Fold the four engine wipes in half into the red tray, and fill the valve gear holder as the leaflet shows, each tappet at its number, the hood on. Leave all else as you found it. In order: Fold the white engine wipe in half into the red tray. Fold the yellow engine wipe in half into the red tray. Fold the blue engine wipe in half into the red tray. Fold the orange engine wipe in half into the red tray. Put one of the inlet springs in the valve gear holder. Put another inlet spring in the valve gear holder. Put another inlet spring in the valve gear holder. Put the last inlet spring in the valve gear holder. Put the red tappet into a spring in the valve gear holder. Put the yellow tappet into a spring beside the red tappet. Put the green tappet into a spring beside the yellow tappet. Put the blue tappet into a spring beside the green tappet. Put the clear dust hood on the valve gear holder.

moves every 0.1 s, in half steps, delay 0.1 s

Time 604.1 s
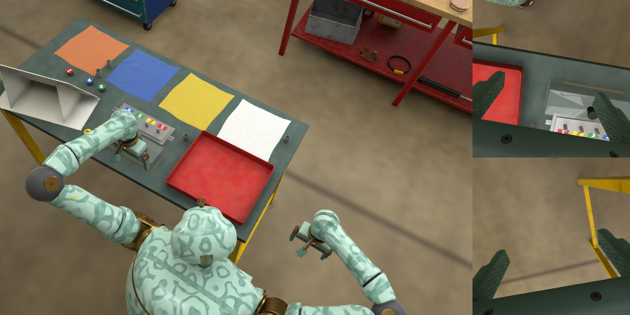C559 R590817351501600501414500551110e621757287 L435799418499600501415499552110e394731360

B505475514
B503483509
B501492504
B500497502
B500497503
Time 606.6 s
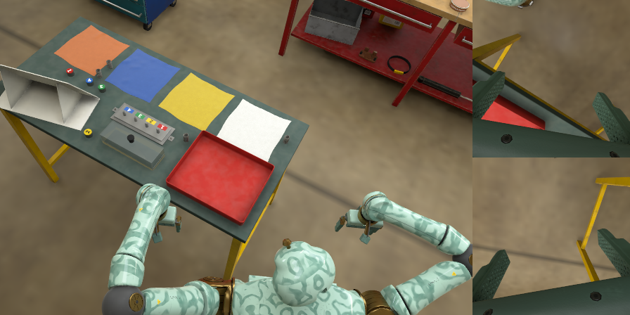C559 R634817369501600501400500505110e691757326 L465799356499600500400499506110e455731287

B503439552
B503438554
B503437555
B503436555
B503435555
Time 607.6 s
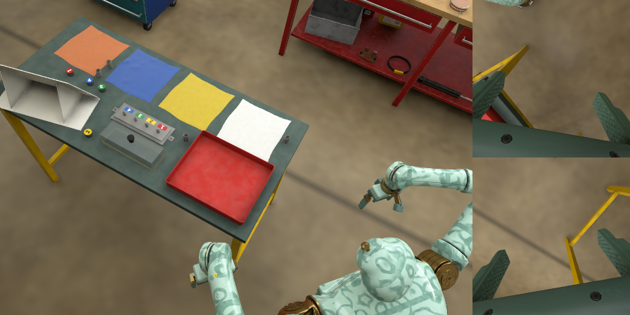C559 R658817398500600501407500464110e728757382 L510799317499600500406499465110e529731251

B503437554
B503437554
B503439553
B503439553
B503441551
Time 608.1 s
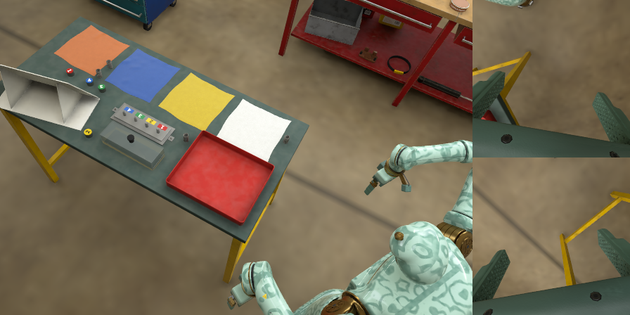C559 R665817416500600501416500445110e737757415 L537799306499600500416499446110e569731245

B503442550
B502444548
B502446547
B502448545
B502450543
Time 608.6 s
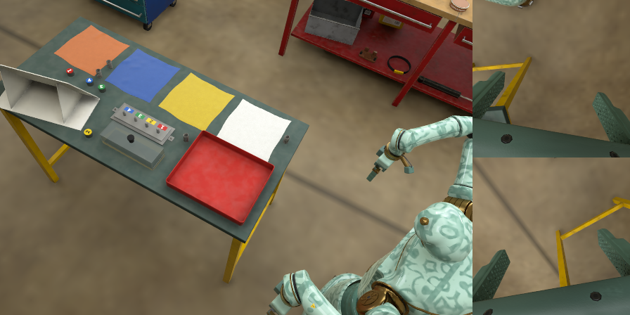C559 R668817433500600501428500430110e739757445 L563799301499600500427499431110e606731247

B502453540
B502455539
B501458537
B501460534
B501464531
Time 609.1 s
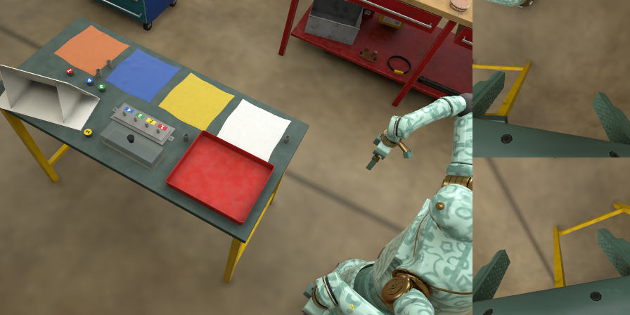C559 R668817447500600501439500420110e736757470 L584799300499600500438499421110e636731254

B501466529
B501469527
B501473524
B500477520
B500479518
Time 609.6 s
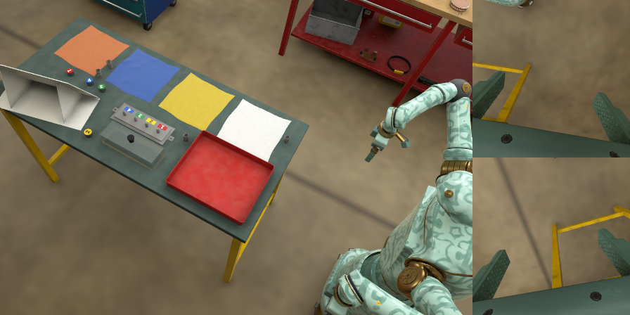C559 R667817456499600501448500415110e732757487 L598799302499600499447499415110e656731261

B500482515
B500486512
B500490509
B500493506
hold
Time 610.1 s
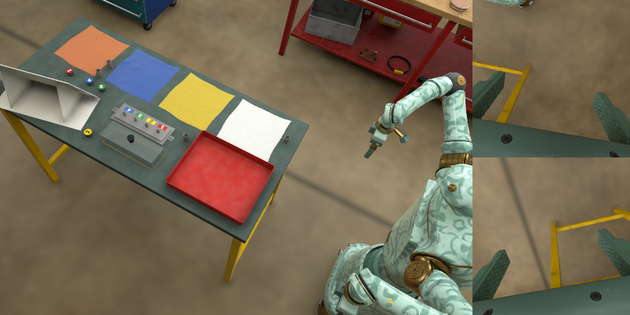C559 R666817460499600501452500412110e729757496 L605799303500600499451499413110e665731266

B500498502
B500496503
B500493506
B500489510
B501485513
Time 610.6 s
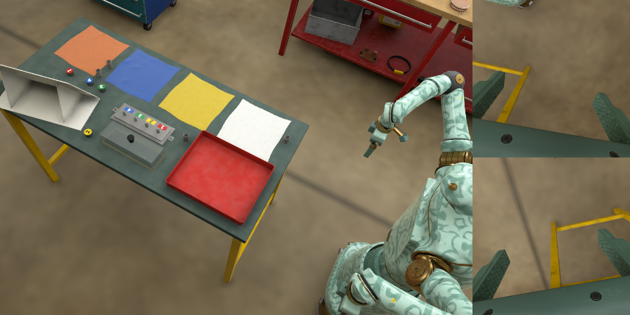C559 R666817462499600501453500411110e729757498 L607799303500600500452499412110e668731267

B501481516
B500478519
B500476522
B501472524
B501468527
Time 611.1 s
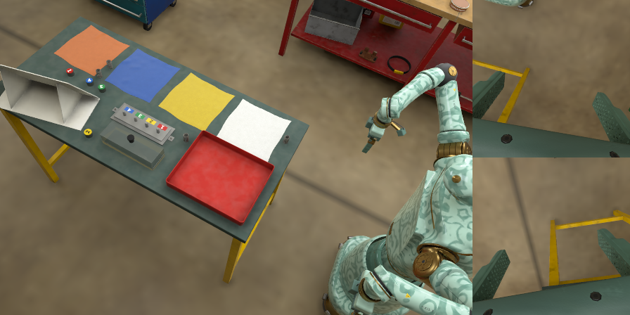C559 R664817468499600501460500408110e724757507 L616799306500600500459499409110e679731273

B501466530
B501463533
B501460535
B501457537
B502454539
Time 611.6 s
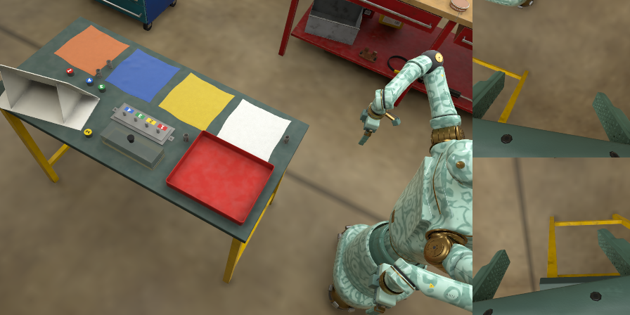C559 R660817478499600501472501404110e715757524 L633799311500600500470499405110e698731286

B502452541
B502449544
B502447547
B502445548
B503444548
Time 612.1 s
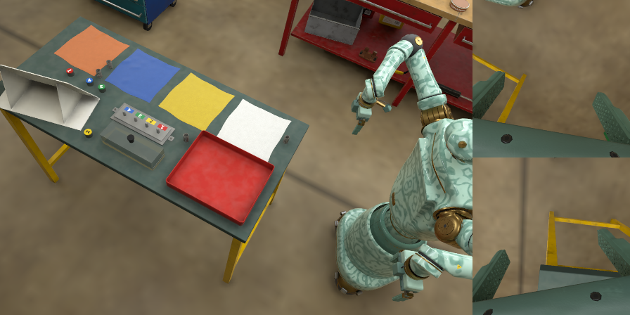C559 R653817492499600501488500401110e700757546 L654799323500600499487499401110e722731308

B503442551
B503440552
B503440552
B503439554
B503437555
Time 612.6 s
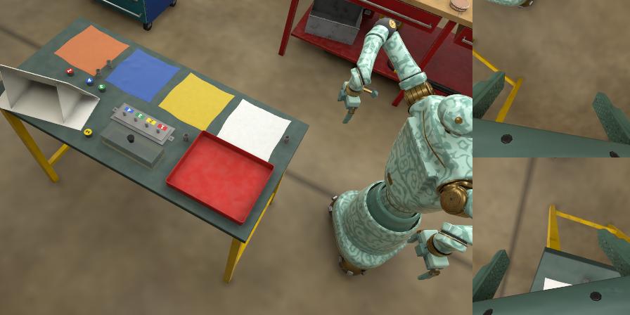C559 R641817505499600500508500400110e677757567 L675799340500600499506499400110e744731339

B503436555
B503436556
B503436556
B503436556
B504435556
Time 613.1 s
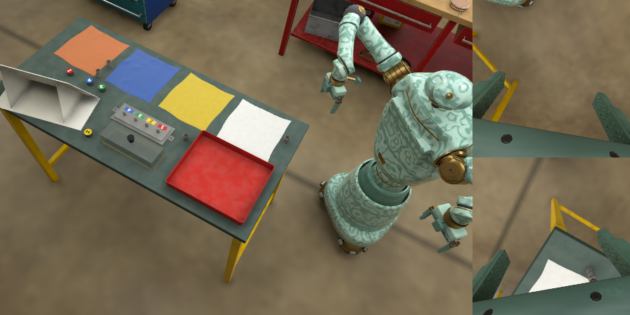C559 R626817517499600500529500404110e648757585 L695799363500600499528500404110e762731376

B504436555
B503436555
B503437555
B503438554
B503440552
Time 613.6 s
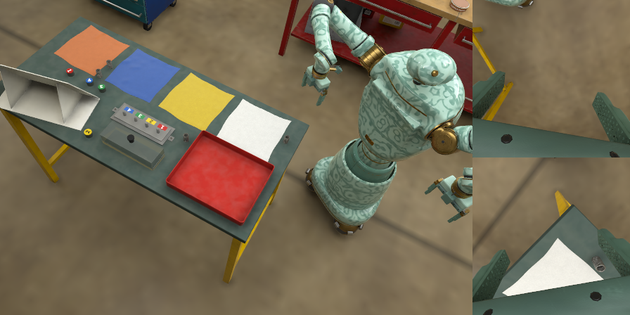C559 R608817526499600500549500413110e615757597 L708799390500600499547499412110e772731417

B503441552
B503442551
B502444549
B502444548
B502446546
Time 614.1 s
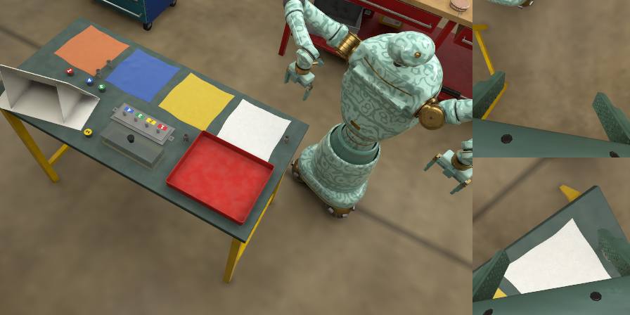C559 R591817530499600500565500424110e583757601 L716799416500600499564499423110e772731456

B502449544
B502452542
B502454540
B502457537
B501460535
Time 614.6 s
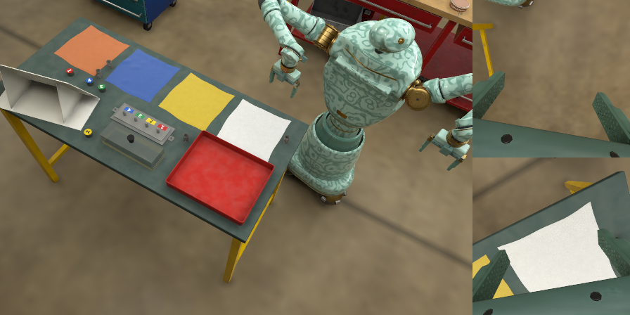C559 R576817531499600500576500435110e556757600 L717799439500600499575499434110e767731488

B501462533
B501465531
B501468528
B501471525
B500474522
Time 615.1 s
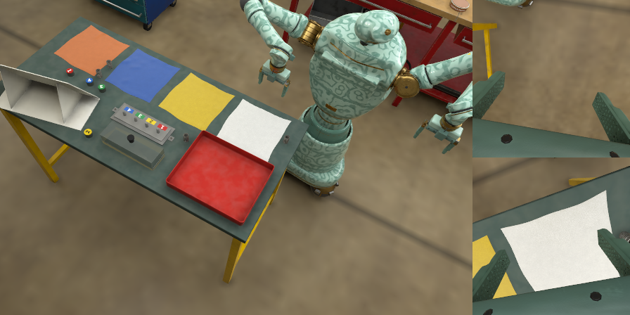C559 R565817530499600500583500445110e537757596 L717799455500600499583499444110e760731511

B500478519
B500482516
B500485514
B500488510
B500491507
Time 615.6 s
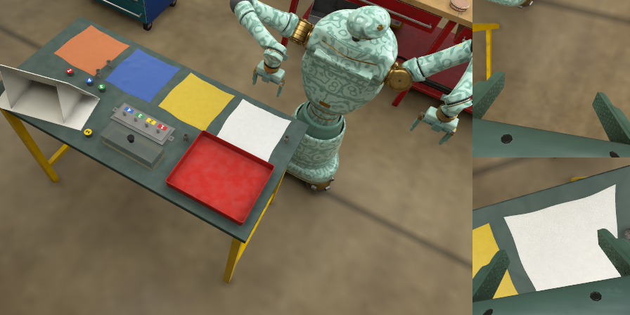C559 R560817529499600499587500450110e526757593 L716799464501600500586499449110e754731524

B500495504
B501497501
B504491500
B509479500
B514466500
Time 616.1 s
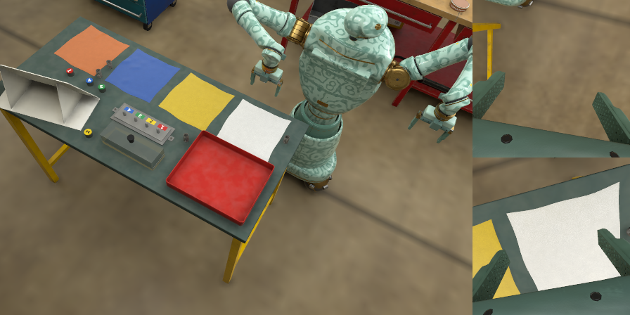C559 R557817529499600500587501451110e522757592 L713799466500600500587500450110e751731526

B518456500
B520449500
B522445500
B522444500
B522446500
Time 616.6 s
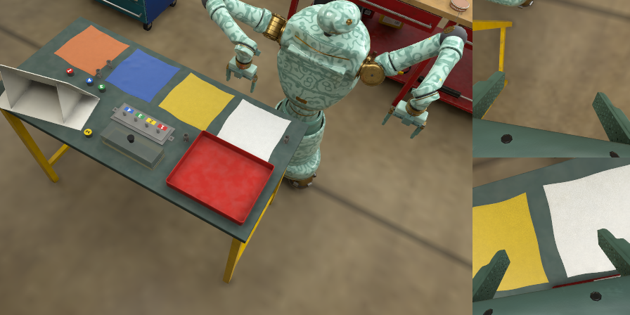C559 R527817533499600499587500451110e496757596 L684799470500600500587499450110e725731530

B520451500
B517459500
L504500500 B512470500
B507482500
hold
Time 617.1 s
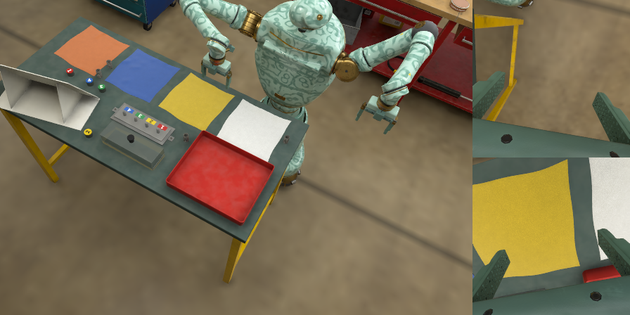C559 R503817536500600499587500451110e469757599 L660799473501600500587499450110e699731533

hold
B500500500
hold
L496500500499500503500
L499504498499502507500
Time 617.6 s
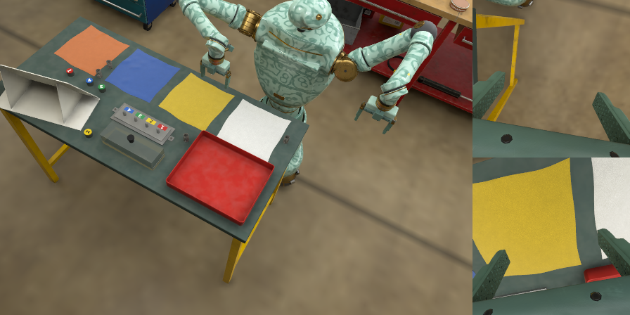C559 R502817536499600499587500451110e468757599 L659799473500600500587499450110e697731534

L504510494499504512500e530530497
L500514491497504517500e541544493
L492516488497506521500e547554490
L485520487496508524500e547566483
L479524484495512527500e547576477
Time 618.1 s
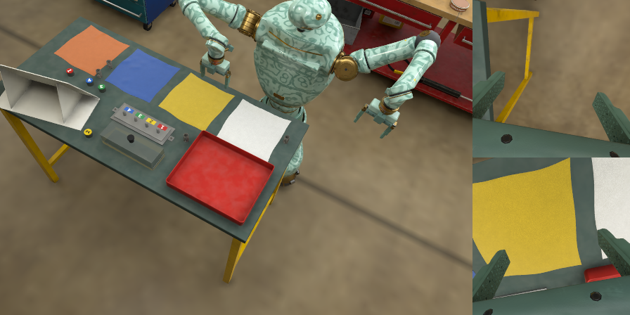C559 R503817536499600499587500451110e467757599 L658802471485599498583512446110e705740532

L468526480497516530500e544584467
L454524480495518531500e539594456
L440522478493522530500e529600446
L424518477491528531500e514602433
L409512478490532529500e497598421
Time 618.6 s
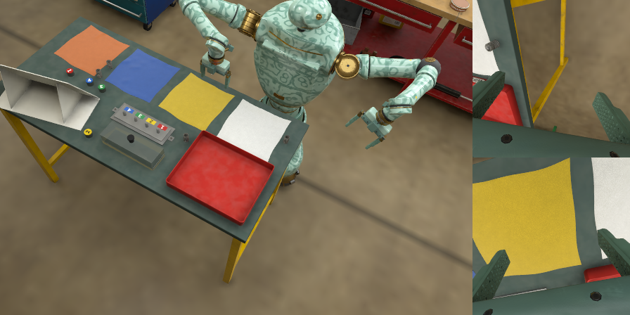C559 R503817536499600499587500451110e467757599 L645809465457590498566530431110e716765522

L396514489495536525500e477586409
L388524508500540518500e461572399
L381530525503542510500e443560399
L377526536500546504500e429540397
L382520545498548501500e417522405
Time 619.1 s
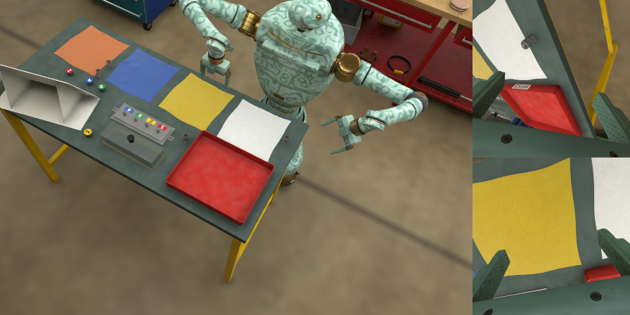C559 R503817536499600499587500451110e467757599 L615814466444582516530538412110e708787496

L387514551493548495500e404504409
L399514557488548490500e396488420
L410514558484546486500e390472432
L426514554480542483500e398458448
L440514550478540482500e398448461
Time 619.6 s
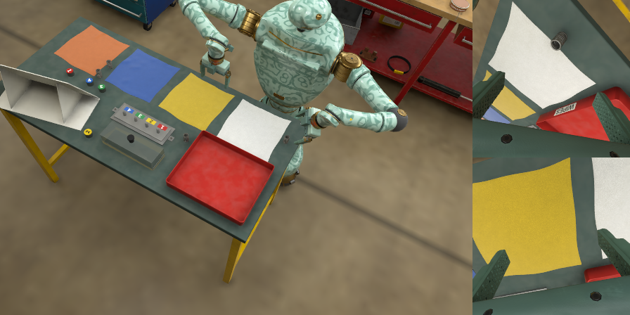C559 R503817536499600500587501451110e467757599 L587819480464589529491527404110e681787472

L454514543475536481500e407444475
L466514535475532481500e412446485
L475512526475526481500e420446495
L482510518476522483500e430444503
L488510512479518484500e441452507
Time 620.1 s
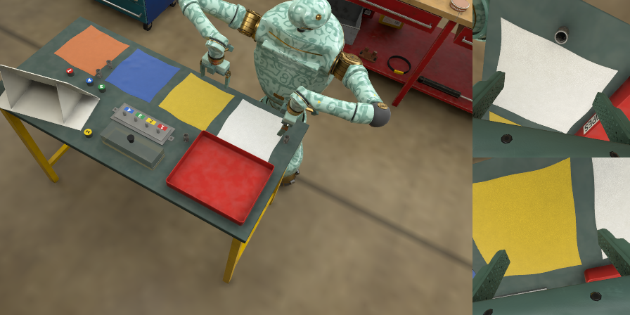C559 R502817536499600500587501451110e468757599 L576823490489598514465509407110e656772466

L492508506482514487500e457462508
L496504502487512491500e467470510
L498502501490508494500
L500502500494504496500
hold
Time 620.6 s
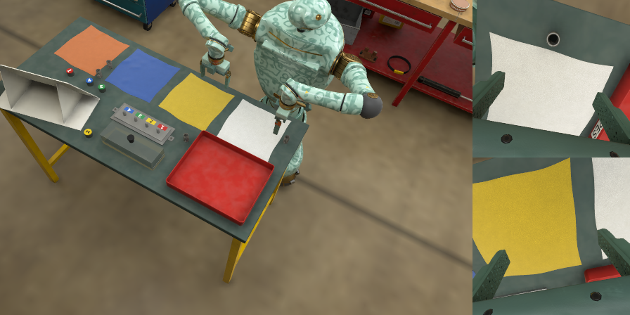C559 R502817536499600500587500451110e467757599 L575825491500600501455500411110e644762468

hold
hold
hold
R502500499500496500500
R505502497500492500496 L501500502500500500496
R508506494500486500500 L501504502
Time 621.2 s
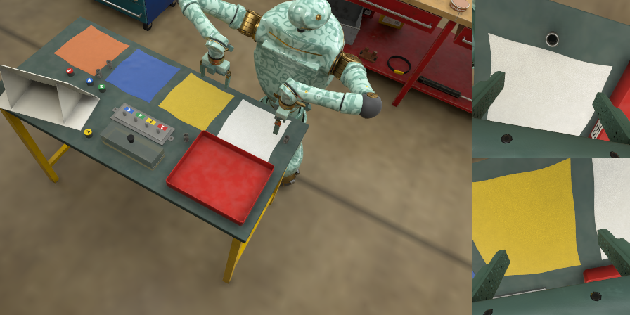C559 R503817536499600499588500453108e467757599 L575825491500600500455500411110e644762468

R512508492500482500497 L501506502500500500497
R513510491500478500500 L501506502
R515510490500474500496 L500506500500500500496
R516512488500470500500 L500506500
R517512485499470498496 L500506500500500500496
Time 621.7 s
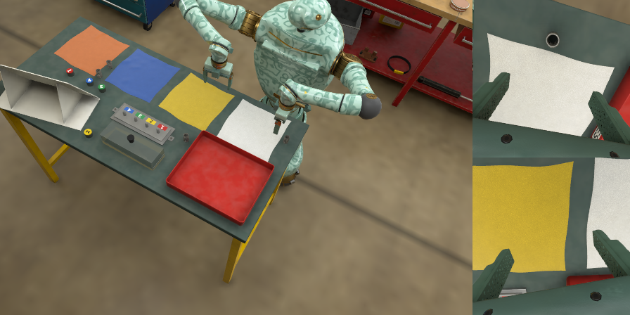C559 R506820533499600500596501472099e467758595 L575827491500600500455500411099e643763467

R518512487499470498500 L501508502
R516514488500470500496 L501508502500500500496
R518514487500470500500 L501506502
R518512487500470500496 L500506500500500500496
R518512487500468500500 L500508500
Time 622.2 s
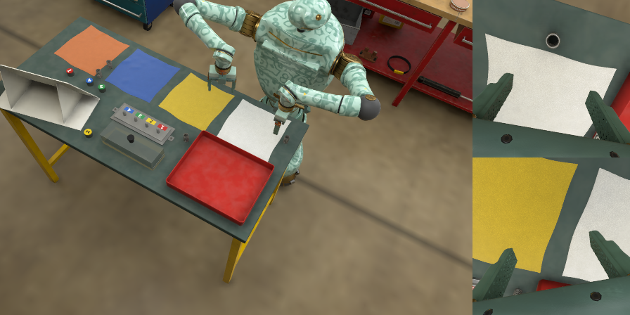C559 R511824529500600500600500501087e467760587 L575829491500600500455500411087e643764467

R516512488500470500496 L501508502500500500496
R518512487499470498500 L501508502
R518512487499470498496 L501506502500500500496
R516514488500470500500 L501506502
R516512488498470501496 L500508500498500501496
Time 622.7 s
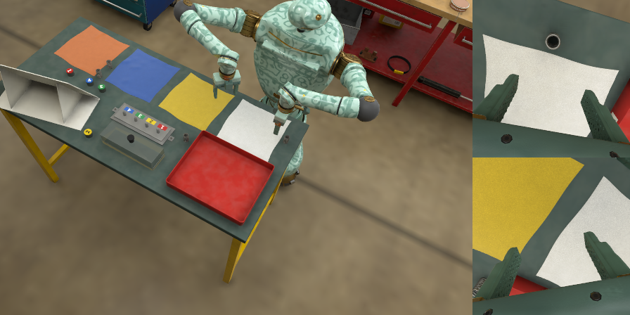C559 R515828525500600500595500530079e468763580 L575831491500600500455501411079e642765467

R516512488498470501500 L500508500
R518512487500470500496 L501506502500498500496
R518514487500470500500 L501508502
R515514486500470500496 L500508500500500500496
R515512486499470498500 L500506500
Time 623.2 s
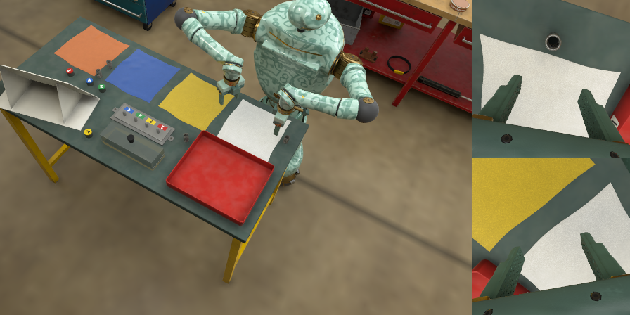C559 R520831521499600500582500557067e469767573 L575834491500600500455500410067e642767466

R518512487499470498496 L501506502500500500497
R518512487500470500500 L501508502
R518512487500470500497 L501508502500500500496
R516512488500470500500 L501508502
R515512490500472500497 L501506502
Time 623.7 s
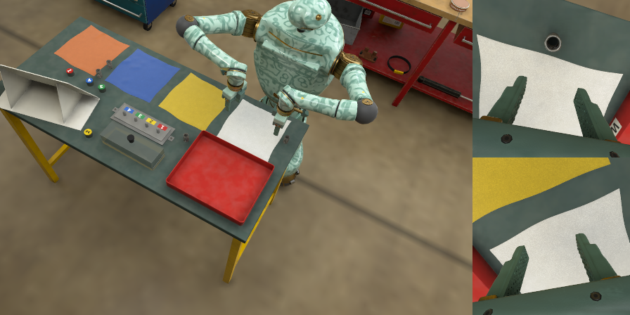C559 R524835517500600500563500578060e471771566 L575836491500600500455500411060e642768466

R513510491500476500500 L500506500
R511508490500480500500 L500504500500500500496
R508506494499486498500 L501502502
R507504496499490498500 L501502502
R504502500498494501500
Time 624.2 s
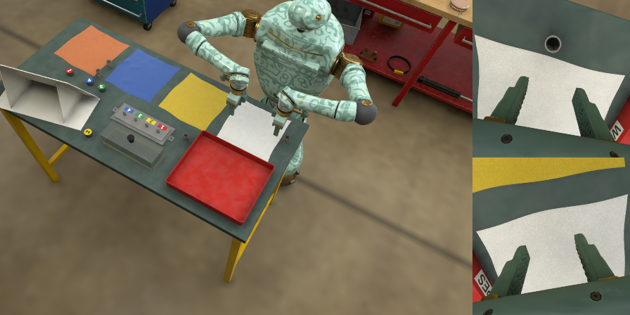C559 R527838515500600501547499588057e473774562 L575837491500600500455500411056e641769465

hold
R500498500500500500500
hold
hold
R501506502 L500506500
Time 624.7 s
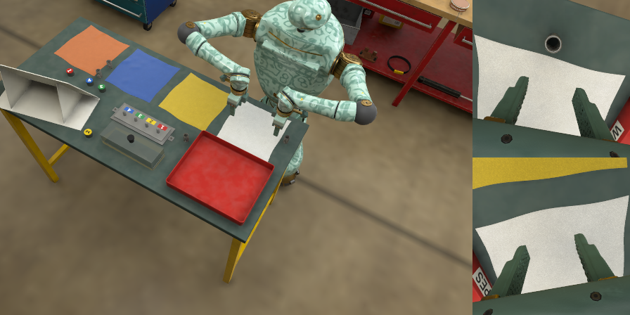C559 R528838515500600500545500589057e473775561 L574838491500600500455500411056e641769465

R499512503 L498512501
R498520501 L495520503500502500500
R496526502 L494526501
R497530504500502500500 L494530501
R499528503 L495530503
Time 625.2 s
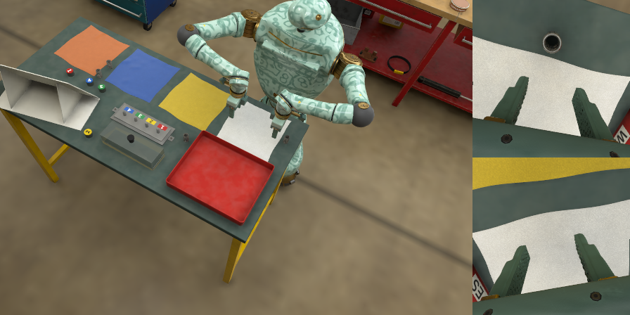C559 R527843515500600500545500589057e472778561 L573843491500600500454500411056e640772465

R499528503 L496528502
R498528501 L498528501
R500530500 L500530500
R501528502 L501530502500502500500
R501528502 L501528502
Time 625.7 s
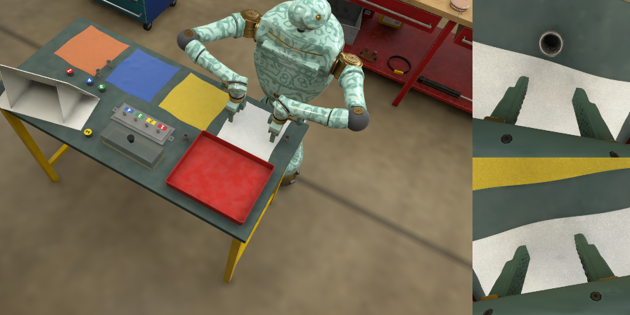C559 R527851515500600500546500589057e472783561 L572851491500600501454501411056e638778464

R501528502 L501528502
R501524502 L500522500
R500516500 L503516501
hold
R500508500502500499497 L502510499
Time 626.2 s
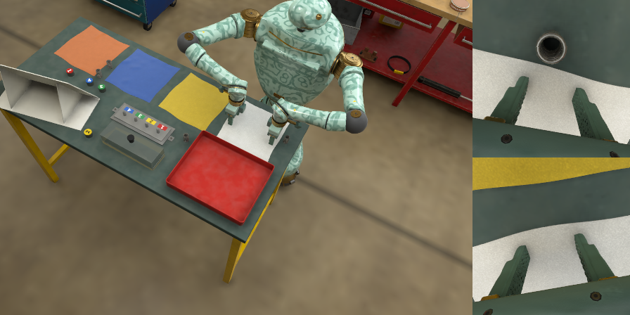C559 R527856515500600500546500589057e472787560 L572856492499600500454499411056e637782464

hold
hold
hold
hold
R501506502502500499497 L500506500501500497496
R501504502502500499492 L500504500501500497490
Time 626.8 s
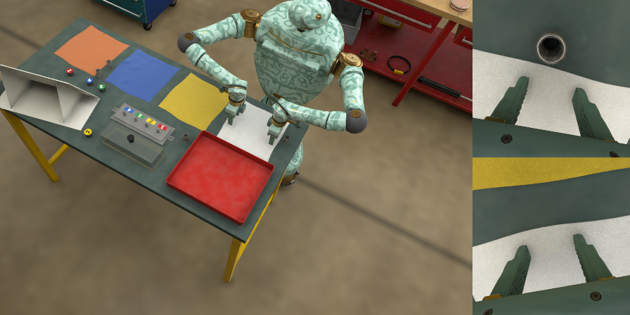C559 R527856515500600500546501589052e472787560 L572856491499600499454499411056e637782464

L501504502504500498500
R501504502502500499495 L504504503504500498496
hold
R502504504502500499495 L502504504502500499495
hold
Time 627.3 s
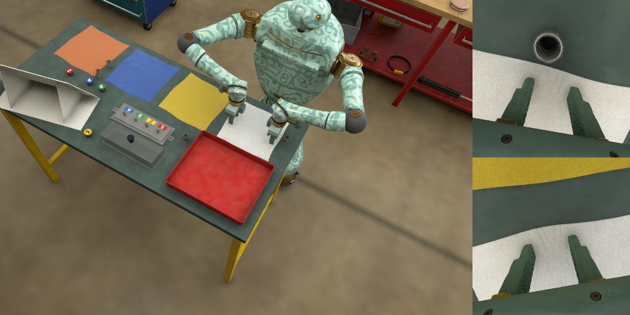C559 R527856515499600500546500589038e472787560 L572856491500600499454499411038e637782464

R502504504501500497495 L503504505502500499495
hold
hold
R502504504500502500495 L504502504504500498495
hold
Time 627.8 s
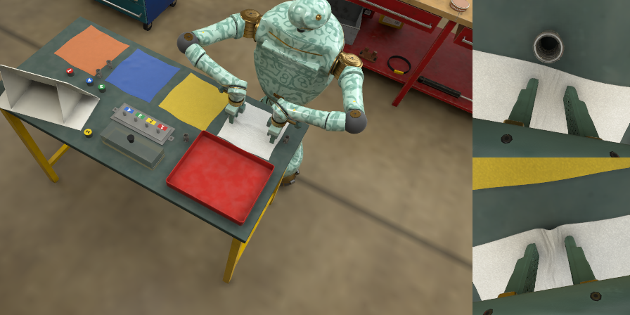C559 R527856515500600500546500589029e472787560 L572856491500600499454499411029e637782464

R502504504502500499497 L502504504
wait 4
R500500500500500500500 L500500500500500500500
hold
R501500502500500500503
hold
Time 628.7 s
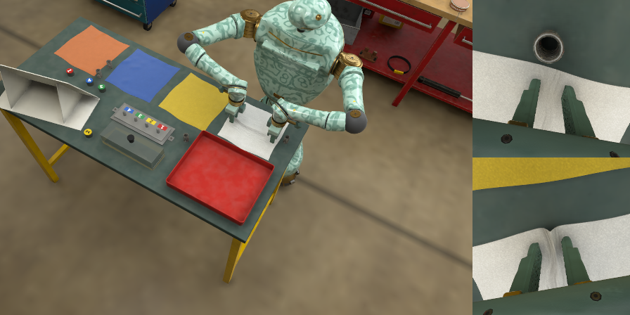C559 R527856515500600500546501589026e472787560 L572856491500600499454499411028e637782464

R500500500
R500500500500500500497
R500502500 L501502502
R500506500502500499497 L501504502502500499495
R501506502 L501506502
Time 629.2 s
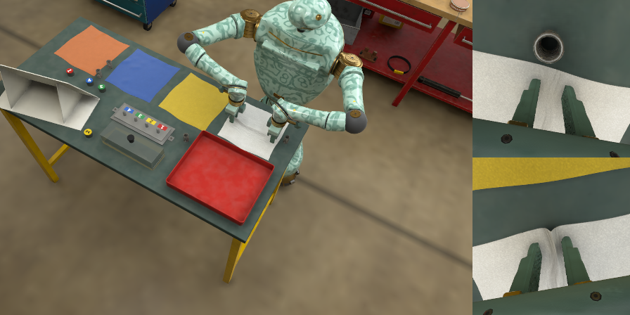C559 R527856515500600500546501589023e472787560 L572856491500600499454499411028e637782464

R501506502
hold
R501506502499500498495 L501506502502500499495
hold
R501506502502500499495 L502506504502500499495
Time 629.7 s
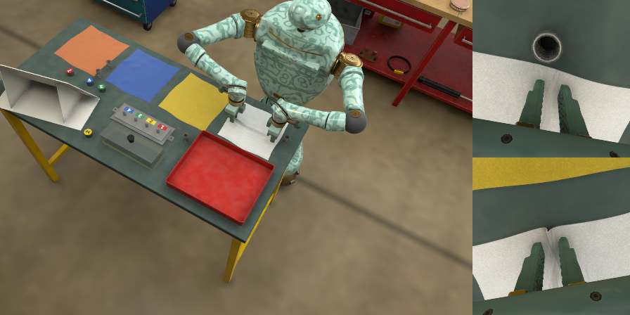C559 R527856515500600499546501589019e472787560 L572856491500600499454499411019e637782464

hold
R501506502502500499495 L502506504502500499495
hold
R501506502500500500497 L502506504502500499497
hold
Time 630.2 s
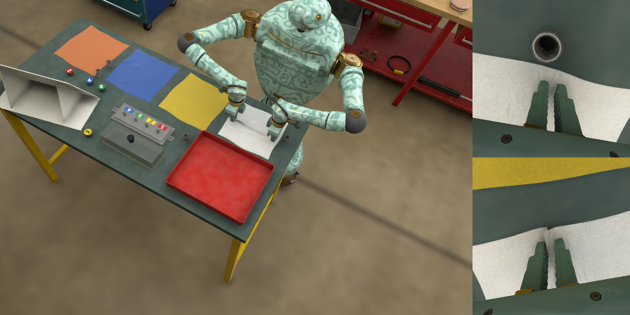C559 R527856515500600500546500589006e472787560 L572856491500600499454499411003e637782464

L502506504502500499495
hold
hold
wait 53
L502492504
L502482504502500499530
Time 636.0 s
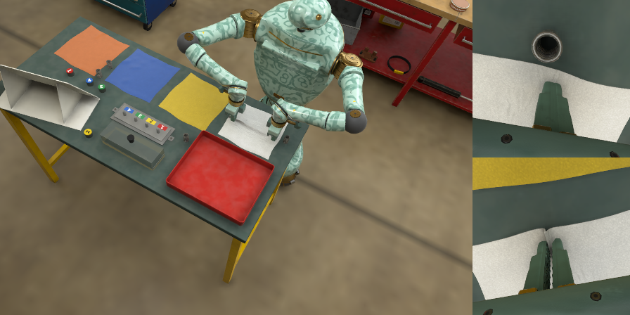C559 R527856515500600500546500589005e472787560 L572856491500600499454500411000e636782464

L500478500
L500482500500500500540
L500490500500500500530
hold
hold
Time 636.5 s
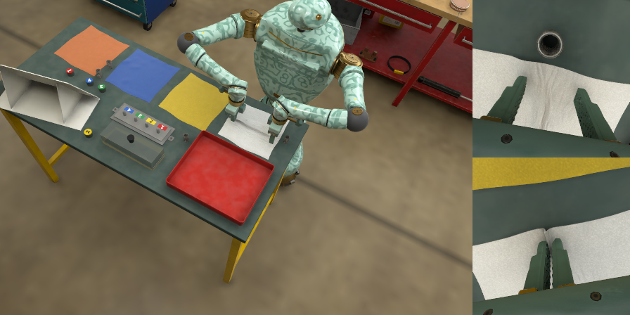C559 R527856515500600500546500589005e472787560 L572852491500600500454500411060e637779464

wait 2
L499502507500500500520
L497504513
L497510508
L499514503
L500514500
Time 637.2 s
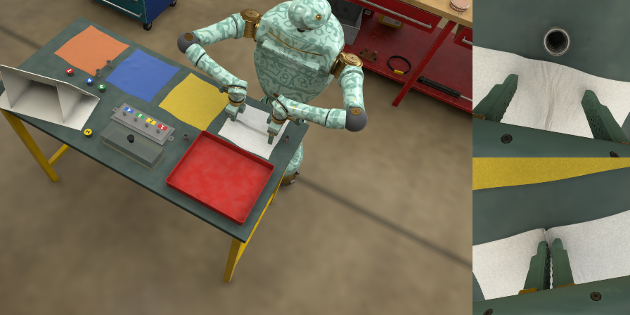C559 R527856515500600500546500589005e472787560 L572853493500600500454500411080e636779464

L500514500
L500512500
L500510500
hold
R500506500502500499495 L500506500502500499494
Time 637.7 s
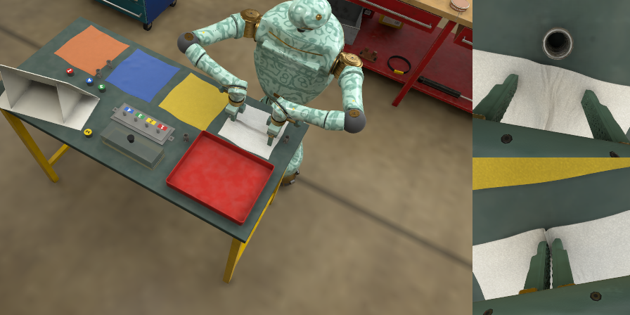C559 R527856515500600500546500589005e472787560 L572856493500600499454499411080e635781464

hold
hold
hold
L501506502502500499495
hold
